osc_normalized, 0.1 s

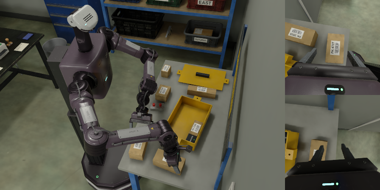R 553 -387 153, 28 -9 -96, -5 -100 8, 58. L 333 -200 127, -4 -52 -85, -99 11 -1, 104. Base. Camera 540 -978 1305, -15 67 -73, 99 14 -7

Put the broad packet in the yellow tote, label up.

[0.000, 0.000, 0.000, 0.000, 0.000, 0.000, -0.05, -0.032, -0.041, -0.042, 0.035, -0.005, -0.006, -0.89, 0.000, 0.000, 0.000]
